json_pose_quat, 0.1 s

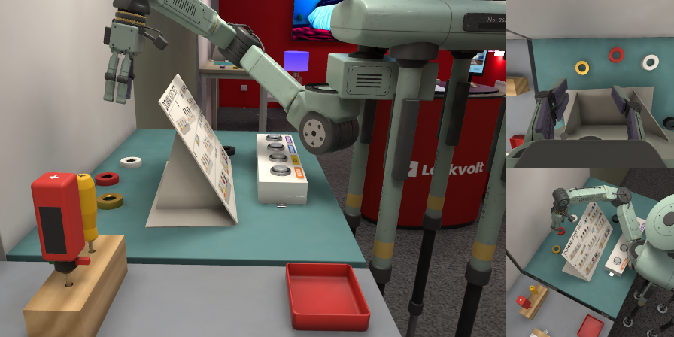R 710 56 249, 18 8 -98, 1 -100 -8, 74. Base. Camera 418 982 413, -1 -94 -34, -100 0 3
{"arm": {"position": [0.710, 0.056, 0.249], "rotation": [0.042, -0.995, -0.001, -0.090], "gripper": 0.074}, "base": [0.000, 0.000, 0.000]}

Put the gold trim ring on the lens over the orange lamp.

{"arm": {"position": [0.725, 0.078, 0.202], "rotation": [0.018, -0.999, 0.000, -0.037]}}
